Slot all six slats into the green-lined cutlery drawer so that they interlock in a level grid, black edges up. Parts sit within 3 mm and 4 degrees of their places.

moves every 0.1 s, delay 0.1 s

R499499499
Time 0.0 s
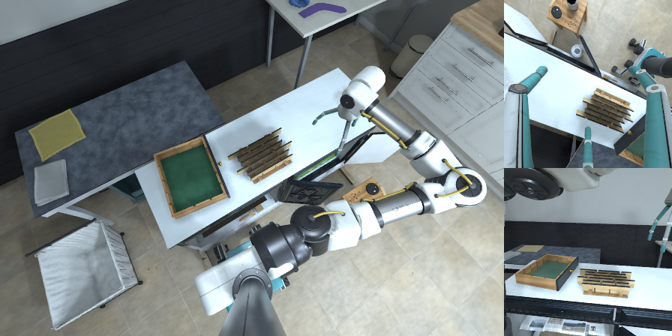C567 R583703375500600500410500456175t500404700i583548700m417548700e624638293

R495502498500498500500t500506500i495497500m505497500
R487508498500496500500t500512500i490494500m510494500
R478516498500491500500t500512500i490494500m510494500
R469523499500486500500t500511500i491495500m509495500
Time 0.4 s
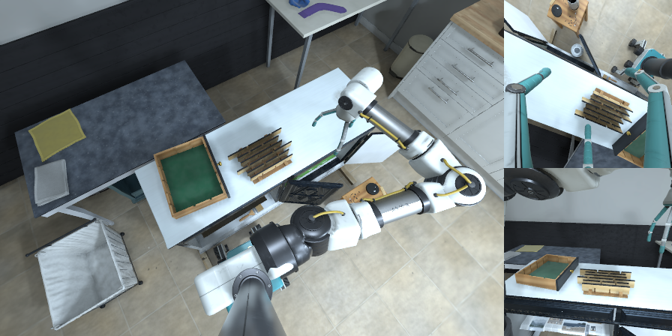C567 R581704375500600500412500453160t500414700i575543700m425543700e624638294

R464528499500482500500t500511500i490495500m510495500
R461530499500478500500t500511500i491495500m509495500
R461530498500475500500t500511500i491495500m509495500
R460530498500473500500t500511500i491494500m509494500
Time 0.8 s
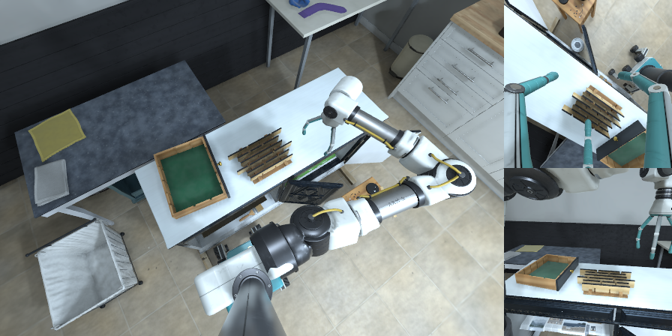C567 R569714375500600500423500436132t500428700i563537700m437537700e623640300

R460530498501471500500t500511500i491494500m509494500
R460530498501469500500t500511500i490494500m510494500
R460530498500468501500t500511500i490495500m510495500
R461530498500467501500t500511500i490495500m510495500
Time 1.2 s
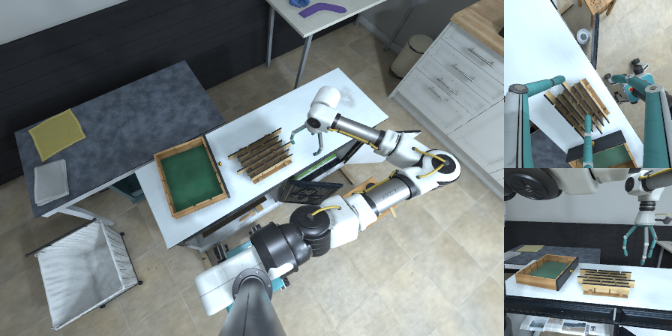C567 R556724375501600500449500414104t500443700i551529700m449529700e620645308

R461531498500467501500t500512500i490494500m510494500
R461530498500466500500t500512500i490494500m510494500
R461530498500467500500t500512500i490494500m510494500
R461531498501468500500t500512500i489494500m511494500
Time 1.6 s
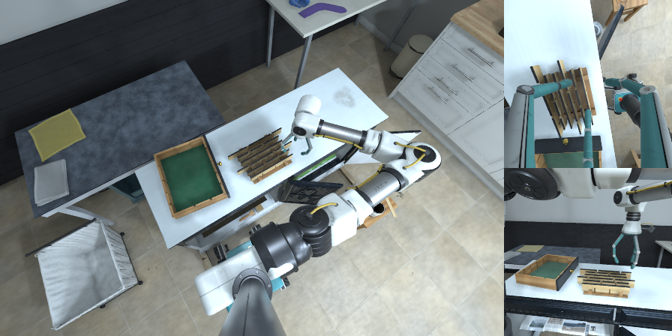C567 R544735376500600500485500401074t500459700i538522700m462522700e615651318

R462532498501469500500t500512500i489494500m511494500
R462532498501470501500t500513500i489494500m511494500
R464534498500472500500t500513500i489494500m511494500
R465535498500474500500t500506500i489493500m511493500e479523521
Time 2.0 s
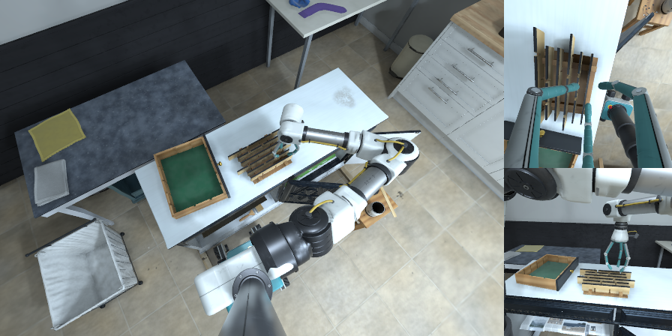C567 R531746375500600500521500402042t500475700i525514700m475514700e609660327

R468537498500477500500t500505500i495497500m505497500
R471539498501480500500t500502499
R478538498501485501500t500510497i490494496m510494496
R486534498t500501499i498499499m502499499
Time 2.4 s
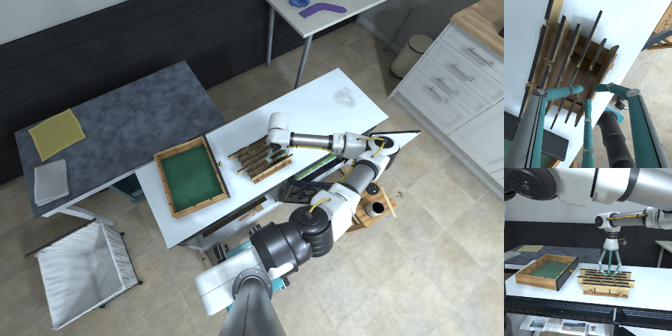C567 R521759375501600500546499411025t500482699i517510700m483510700e602668334

R493524499500496501500t500506498i491495497m509495497
R497513499t500496502i504502502m496502502
Ri503502502m497502502
hold
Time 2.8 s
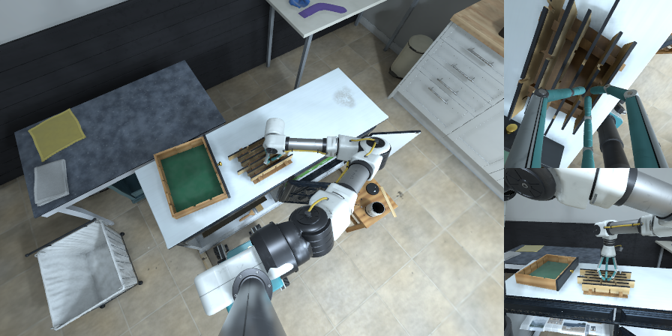C567 R519767375500600500551500414016t500485699i512507698m488507698e598673336

hold
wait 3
R499497497
hold
hold
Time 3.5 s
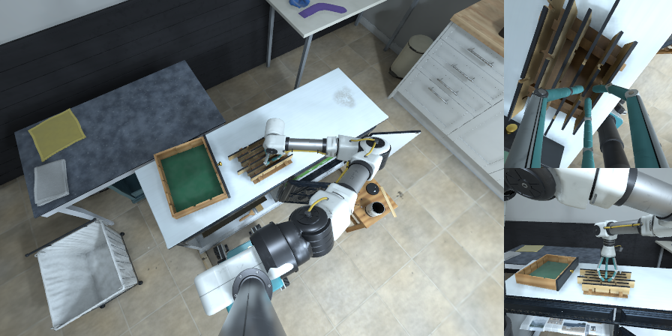C567 R518767375500600500551500414021t500483700i515509700m485509700e598673336

hold
R500499499
R499502499
R499506498
R499512498
R499516498501500499500
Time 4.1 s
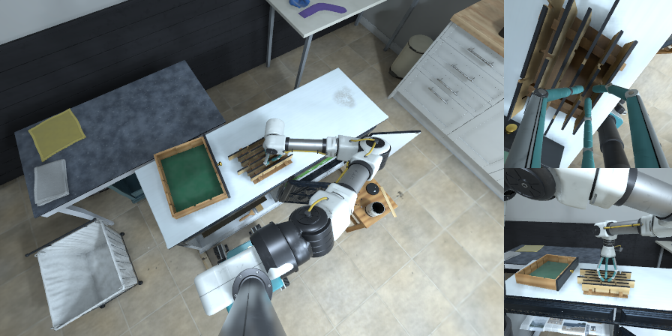C567 R518768375500600500551500414021t500483700i515509700m485509700e598673336

R500516498
R500513498
R499507498500500500500
hold
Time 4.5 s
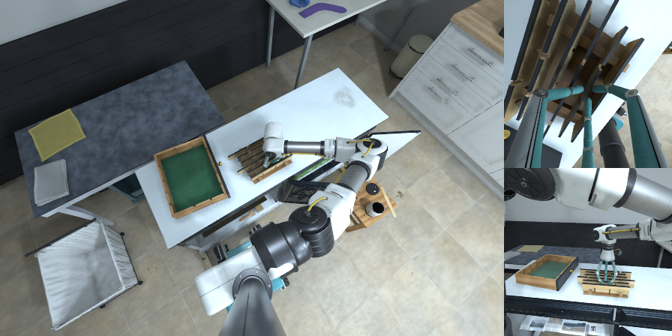C567 R519773375501600500551500414021t500483700i515509700m485509700e597676336

R499500499
hold
hold
Rt500506500i495497500m505497500
hold
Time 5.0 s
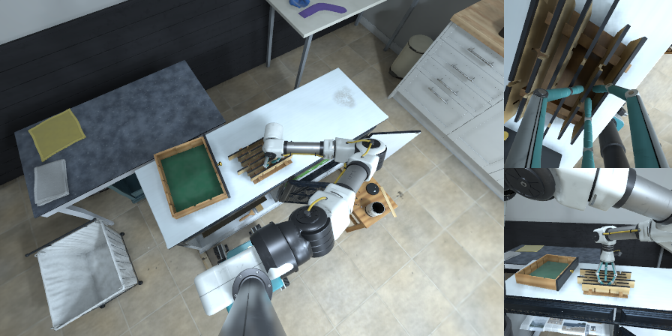C567 R518774375500600500551500414021t500483700i515509700m485509700e597676336

Rt500506500i495497500m505497500
Rt500506500i495497500m505497500
Rt500501500i495497500m505497500
Ri500499499m505496499
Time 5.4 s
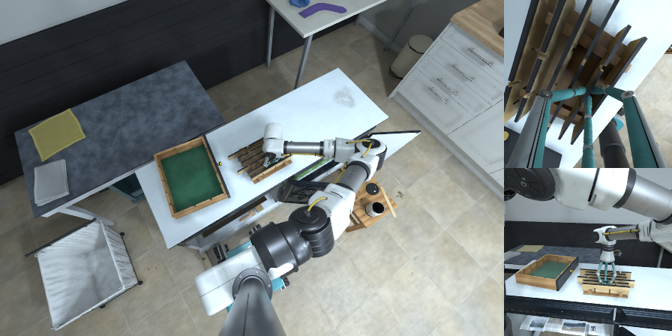C567 R518774375500600500551500414008t500490700i509506700m491506700e597676336

Rm506496499
Rt500519493i481488491m518489491
Rt500534484i462478478m536478477
Rt500545475i450471465m547471463
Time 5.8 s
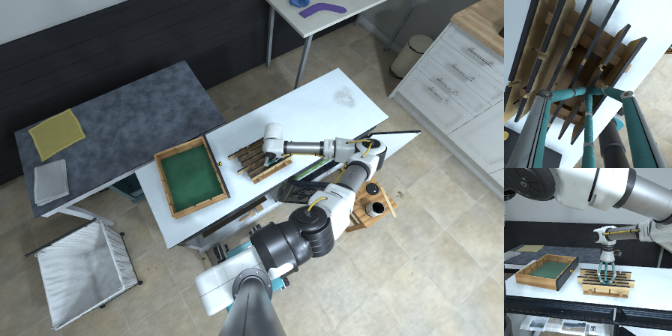C567 R518774375500600500551500414001t500490700i505504698m497504699e597676336

R500494498t500543477m546471464
R500486498t500541478
R500472499m546470465
R499456499
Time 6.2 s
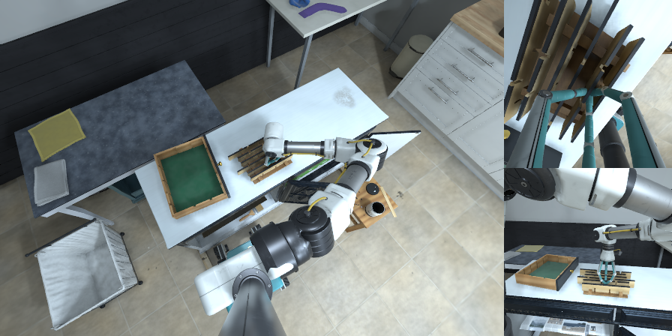C567 R518772375500600500551500414000t500493698i504505698m498505699e598675336

R493446496
R482443490
R467453482499501500500
R452468476e476506520
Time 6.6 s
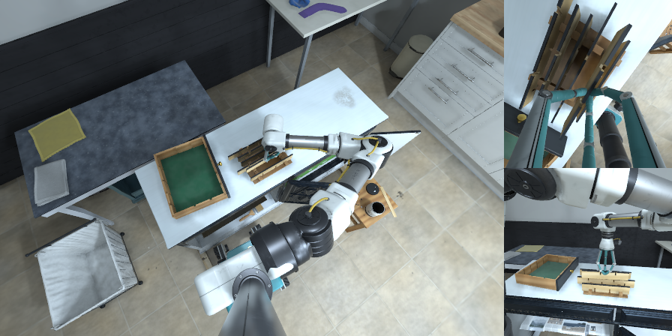C567 R515755374500600501551500414000t500493698i504505698m498505699e598671336

R442484471499502501500e465513525
R437493469498503501500
R435497467498503501500
R435498467498503501500
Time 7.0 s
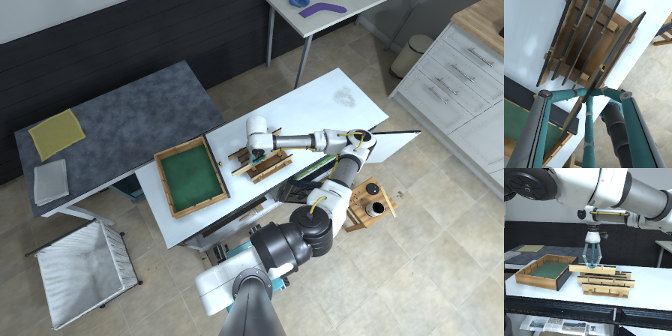C567 R497749365499600499548499412000t500493698i504505698m498505699e588674344

R435499467499503501500
R435499467499503501500
R435499467498503502500
R435499467498503502500
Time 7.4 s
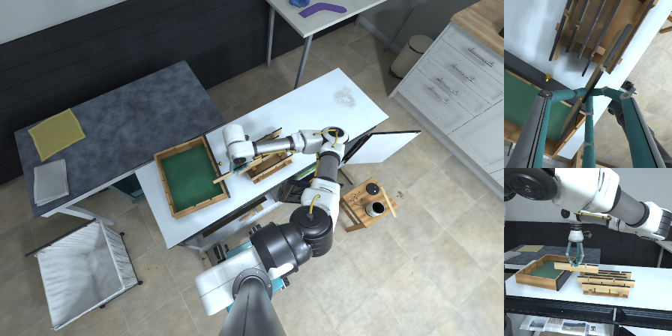C567 R475749354498600497545498411000t500493698i504505698m498505699e570682352

R435499467499504502500
R435499467499503502500
R435499467499503501500
R435499467499503501500
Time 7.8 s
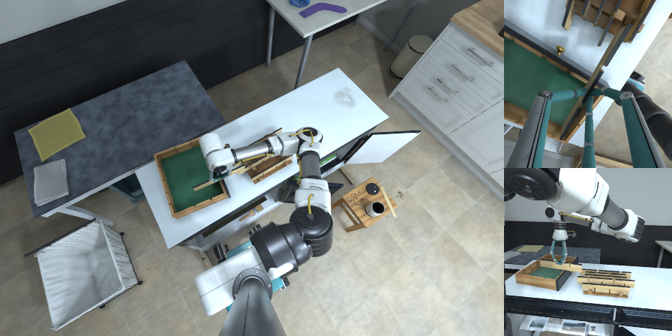C567 R454750344496600496542498409000t500493698i504505698m498505699e549689356

R437500467
R440503469500502502500
R450506474
R464510481
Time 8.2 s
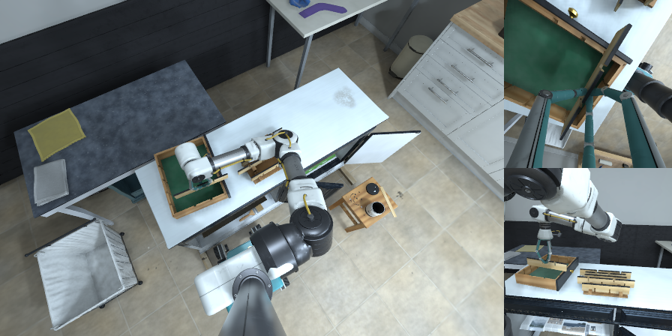C567 R433750334495600495540497408000t500493698i504505698m498505699e527692356

R479510488
R490507494
hold
R499500498
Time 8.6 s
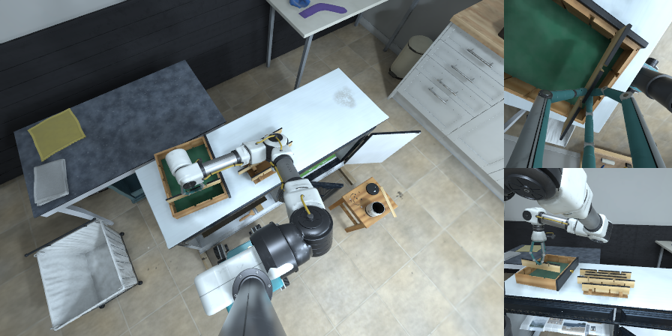C567 R426753331495600495539497408000t500493698i504505698m498505699e519694354

hold
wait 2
R499504498500501500500
R499510498500502500500
R498519498
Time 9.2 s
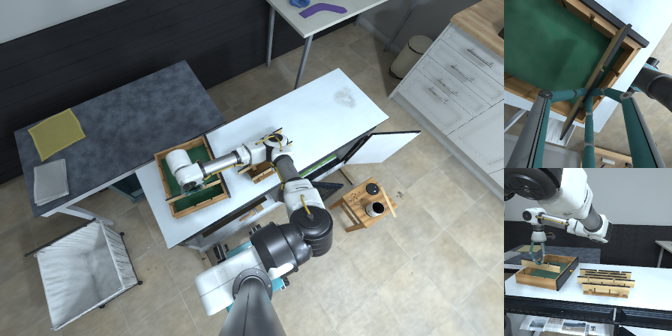C567 R426754331494600495539498408000t500493698i504505698m498505699e519695354

R499523498
R501519499
R502512500
R502510500
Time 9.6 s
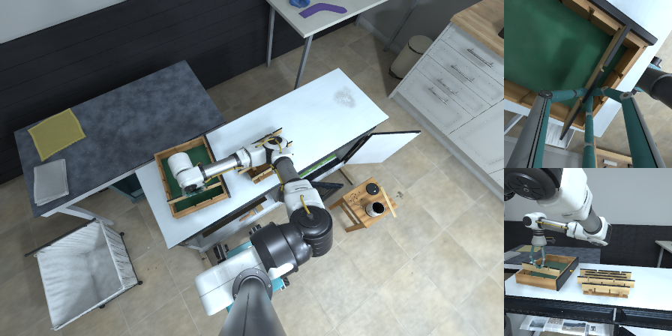C567 R426761330494600495538497407000t500493698i504505698m498505699e519698352

R500512499
R500510498
hold
hold
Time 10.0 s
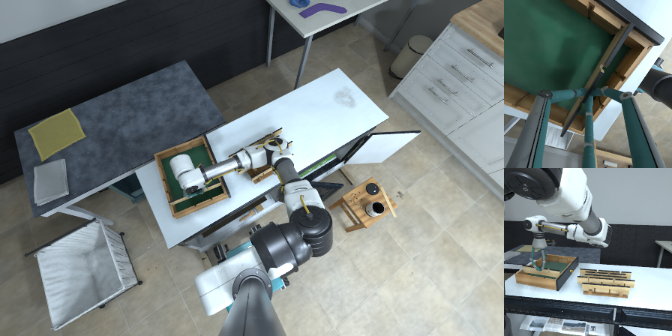C567 R426764331494600495538497407000t500493698i504505698m498505699e520699352

hold
R501500500
hold
R501503500499500499500
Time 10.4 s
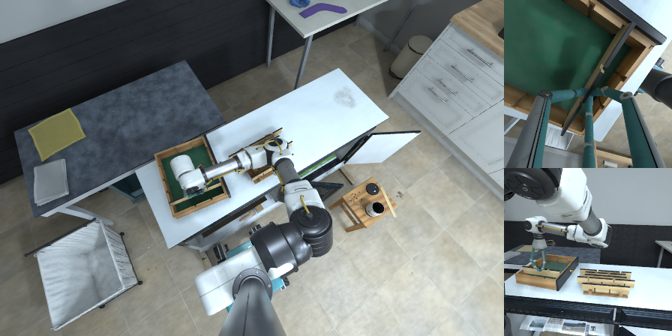C567 R426765331494600495538498407000t500493698i504505698m498505699e520699351

R499508501497500499500
R499514501496500500500
R500518501
R501519500
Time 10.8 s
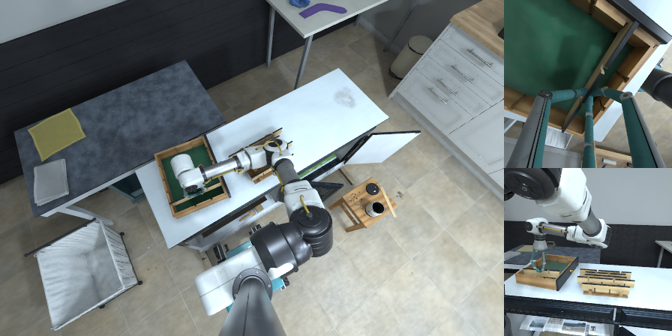C567 R426768331494600492538494408000t500493698i504505698m498505699e520700351

R500517499
R500513499
R500510499
hold
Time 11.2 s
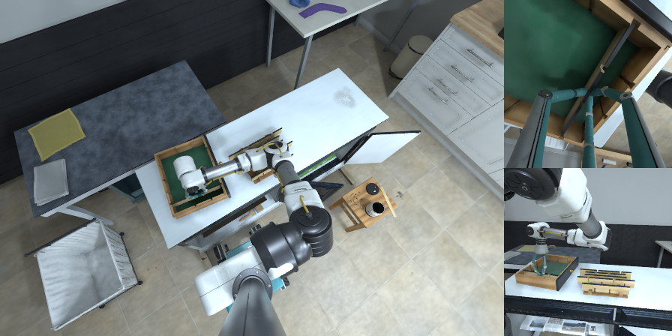C567 R426774331494599491538494408000t500493698i504505698m498505699e521702350

R500503499
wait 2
Rt500521491i474484486m525483485
R499500498t500499500i500500501m500500501
R499499498i501500500m499500500
R499497498t500499500i501500500m499500500
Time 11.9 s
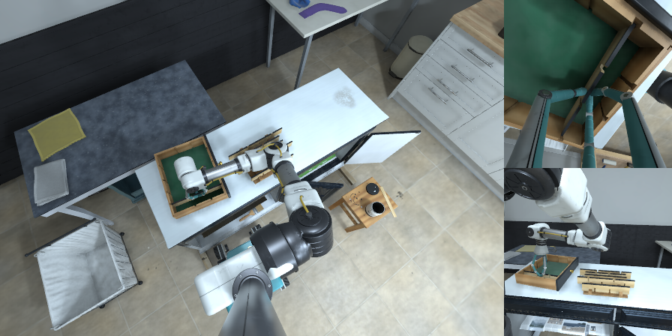C567 R425774331494599491538494408003t500491698i505506699m496506700e520703349

R500489499t500499500i501500499m499500499
R501478500t500498499i501500499m499500499
R506464505t500493500i507502500m491504499
R514456512t500492501i509503501m489504500
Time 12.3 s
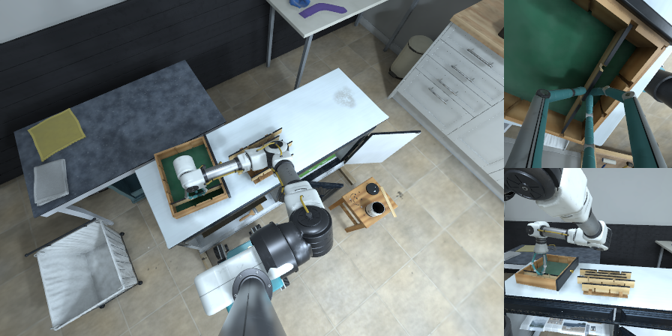C567 R426770331494599491538494408007t500488698i507507698m494507699e521702350

R529460524501499499500t500495501i507502501m492502500
R543472534501498499500t500500501m497499501
R553485542501497499500
R557493546501497499500
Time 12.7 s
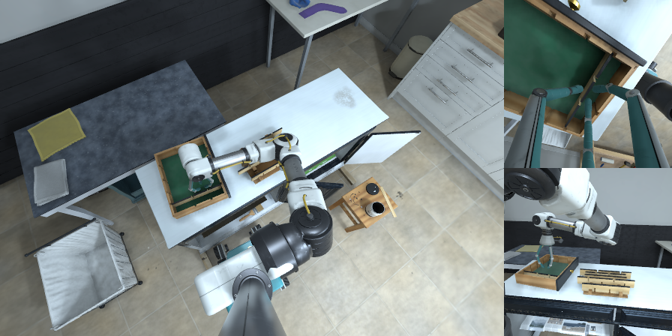C567 R436759340494600492539495408022t500482699i515509699m484509699e529696355

R558497547502496498500
R558498547502496498500
R558498547503496498500
R558498547503496498500
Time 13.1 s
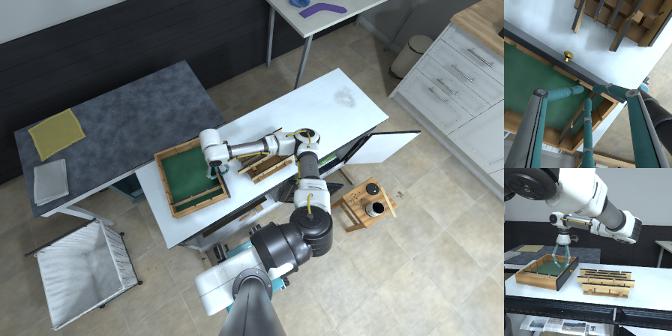C567 R455758355496600493543496410022t500483700i515509699m484509700e547690356

R558498547503496498500
R558499547503496498500
R558499547503497498500
R558499547503497498500
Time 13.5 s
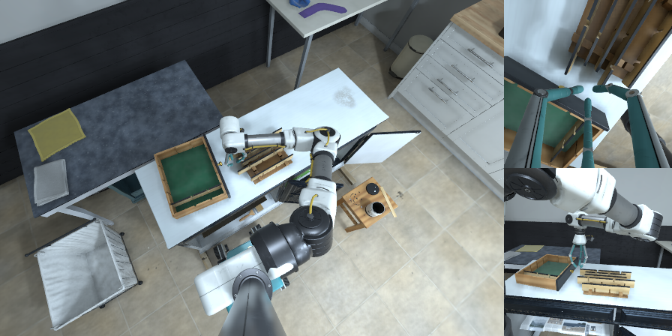C567 R475758371498600496547498412022t500483700i515509699m484509700e564684354

R558499547502497499500
R558500547502497499500
R555507545502498499500
R549514539502498499500
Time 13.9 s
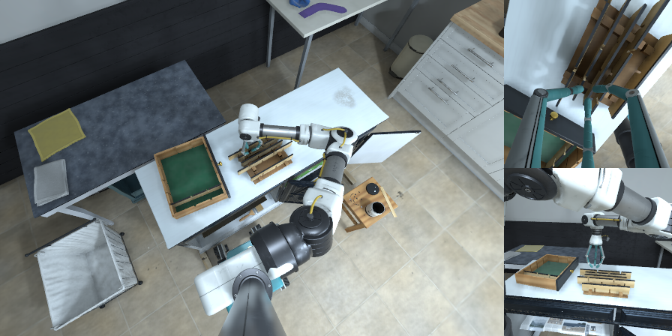C567 R494758387499600499550499413022t500483700i515509699m484509700e576679350

R535521527
R520523515
R508517506
R502508501
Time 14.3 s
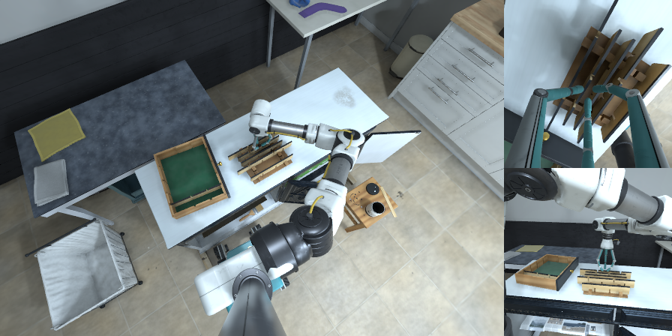C567 R505765396500600499551499414022t500483700i515509699m484509700e582678347

hold
hold
hold
R499503499
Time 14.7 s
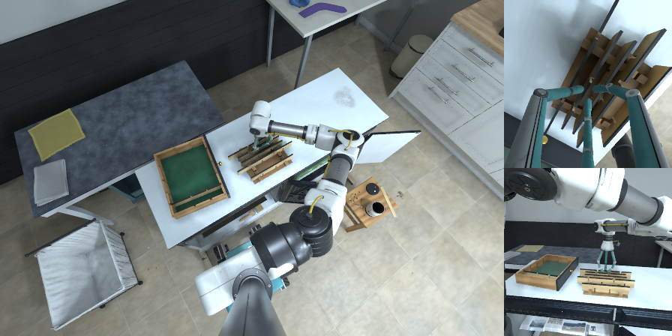C567 R506767397500600500551500414022t500483700i515509699m484509700e582679347

R499507499
R499512498e498502500
R500515498
R500514498
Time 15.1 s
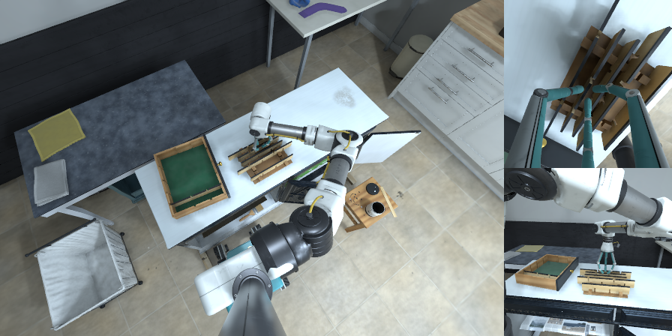C567 R506770397500600500551500414022t500483700i515509699m484509700e581680347

R500512499
R500507499
hold
hold
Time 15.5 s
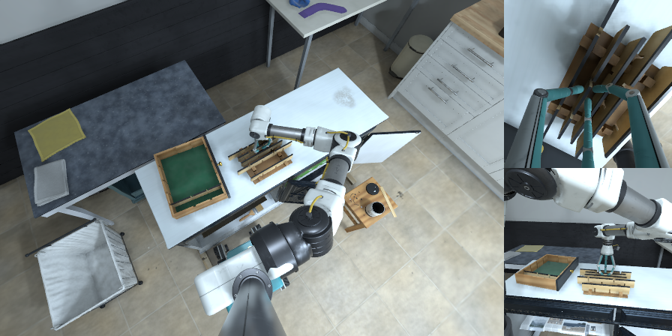C567 R506774397500600500551500414022t500483700i515509699m484509700e580681347

hold
Rt500503500i499499501m503498500
Rt500505500i497498501m505497500
Rt500505500i496498500m505497500
Rt500505500i495497500m505497500
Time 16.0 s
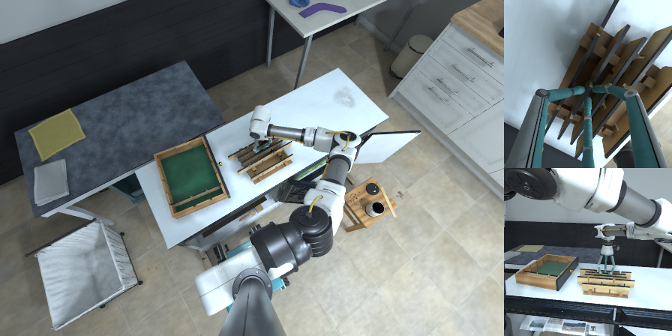C567 R506774397500600500551500414015t500487700i513508700m488507700e580681347

Rt500505500i495497500m505497500
Rt500501500i495497500m505497500
Rt500500499i499499499m506496499
Rt500502499i498498499m503498499
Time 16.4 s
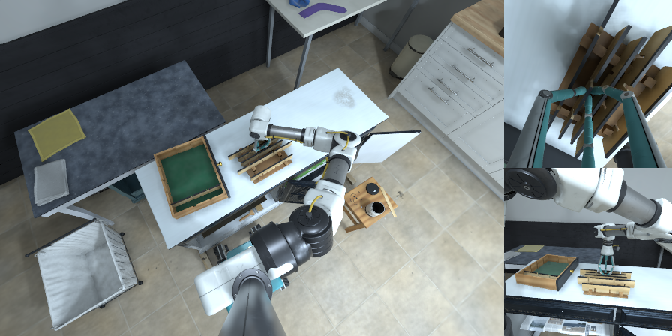C567 R506774397500600500551500414007t500488700i508505700m493505701e580681347

Rt500519493i480488490m520488490
Rt500534485i462478478m537478477
R499497499t500544476i452471465m548470463
R499489499t500542477m547470464
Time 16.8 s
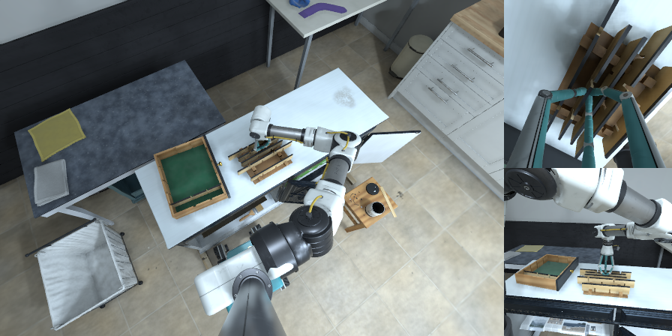C567 R506774397500600500551500414000t500492699i504504698m497504699e580681347

R499477498t500541478
R499459498t500540479m546470465
R497446498500502500500
R485443493500513499500
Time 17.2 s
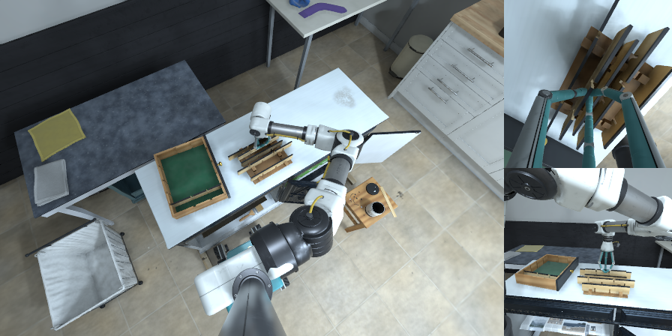C567 R505766397500600500551500414000t500493698i504505698m497505699e581679347

R470449488500526499500
R458465483500536499500
R452479482500541499500
R452491482499543499500e465509514
